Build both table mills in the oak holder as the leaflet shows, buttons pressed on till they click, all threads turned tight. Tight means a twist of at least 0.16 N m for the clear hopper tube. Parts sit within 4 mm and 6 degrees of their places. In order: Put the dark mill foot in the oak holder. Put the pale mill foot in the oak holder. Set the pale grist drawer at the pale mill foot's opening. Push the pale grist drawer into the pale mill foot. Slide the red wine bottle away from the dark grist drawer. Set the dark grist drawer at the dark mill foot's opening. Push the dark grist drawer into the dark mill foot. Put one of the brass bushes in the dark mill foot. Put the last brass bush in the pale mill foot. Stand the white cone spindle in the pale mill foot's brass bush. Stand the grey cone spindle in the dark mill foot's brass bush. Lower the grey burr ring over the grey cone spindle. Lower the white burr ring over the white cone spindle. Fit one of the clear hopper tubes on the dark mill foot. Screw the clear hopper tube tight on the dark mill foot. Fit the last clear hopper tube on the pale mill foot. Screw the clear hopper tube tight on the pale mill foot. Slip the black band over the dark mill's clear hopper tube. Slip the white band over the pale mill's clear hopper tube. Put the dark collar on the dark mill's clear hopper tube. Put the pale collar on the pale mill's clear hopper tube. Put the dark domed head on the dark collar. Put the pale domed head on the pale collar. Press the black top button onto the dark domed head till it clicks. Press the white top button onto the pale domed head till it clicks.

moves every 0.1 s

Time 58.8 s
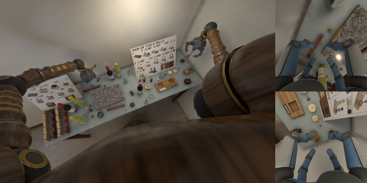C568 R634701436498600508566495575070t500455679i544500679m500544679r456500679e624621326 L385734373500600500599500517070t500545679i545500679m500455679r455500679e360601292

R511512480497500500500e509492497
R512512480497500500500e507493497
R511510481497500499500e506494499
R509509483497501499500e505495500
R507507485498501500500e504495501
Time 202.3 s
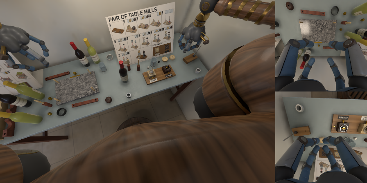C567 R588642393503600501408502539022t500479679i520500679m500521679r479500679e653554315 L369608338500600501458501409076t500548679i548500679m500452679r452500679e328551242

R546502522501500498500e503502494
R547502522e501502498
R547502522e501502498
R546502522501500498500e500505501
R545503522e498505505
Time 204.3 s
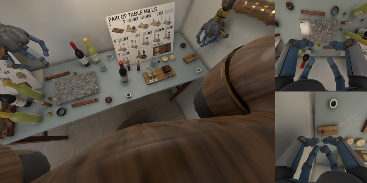C568 R628648413507600503408505539022t500479679i520500679m500521679r479500679e654559313 L369608338500600501458501409076t500548679i548500679m500452679r452500679e328551242

hold
R499499499
hold
R499500499
R500507499
R500517499
R500526499e497514506
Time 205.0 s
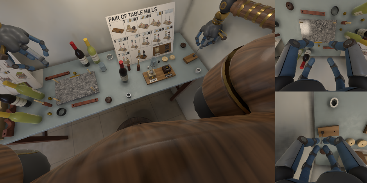C568 R628654414506600503408505539022t500479679i520500679m500521679r479500679e653562313 L369608338500600501458501409076t500548679i548500679m500452679r452500679e328551242

R500532499e497516505
R499533499e496520506
R499531498500500500500e496520505
R499523498e496514506
R499515498
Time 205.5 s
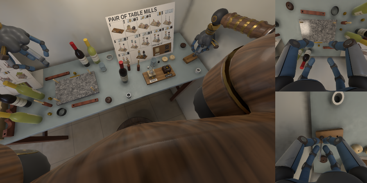C568 R628670413506600502408505539022t500479679i520500679m500521679r479500679e652571315 L369609338500600501458501409076t500548679i548500679m500452679r452500679e328552242

R499506498
hold
R500498499
hold
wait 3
Rt500505500i495500500m500496500r504500500
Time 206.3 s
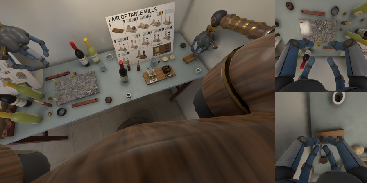C568 R628671414506600502408505539022t500479679i520500679m500521679r479500679e652572315 L369609338500600501458501409076t500548679i548500679m500452679r452500679e328552242

hold
Rt500505500i494500499m500495500r505500500
Rt500505500i494500499m500495500r505500500
Rt500505500i494500500m500495500r505500500
Rt500505500m500495500r505500500
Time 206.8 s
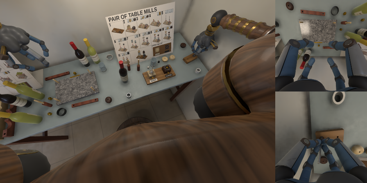C568 R628671414506600502408505539008t500487679i513500679m500515679r485500679e652572315 L369609338500600501458501409076t500548679i548500679m500452679r452500679e328551242

Rt500505500i495500500m500495500r505500500
Rt500506500i494500500m500494500r506500500
Rt500501499i496500499m500493499r506500499
Rt500506496i490500494m500490494r510500494
Rt500513491i481500487m500482487r518500487
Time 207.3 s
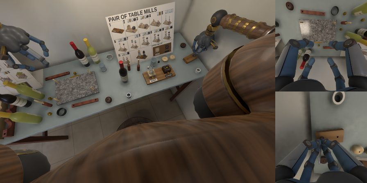C568 R628671414506600502408505539002t500489680i510500680m500511680r489500680e652572315 L369609338500600501458501409076t500548679i548500679m500452679r452500679e328551242

Rt500518488i475500481m500476482r524500482
Rt500517489i476500483m500477484r523500484
hold
Ri477500485
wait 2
R500490499
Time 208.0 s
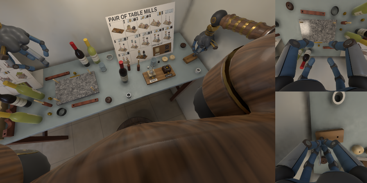C568 R628671414506600502408505539000t500491678i509500679m500510679r490500679e652572315 L369608338500600501458501409076t500548679i548500679m500452679r452500679e328551242

R499481498
R496479496
R490483493
R479487488e501492499
R469490481e502491497
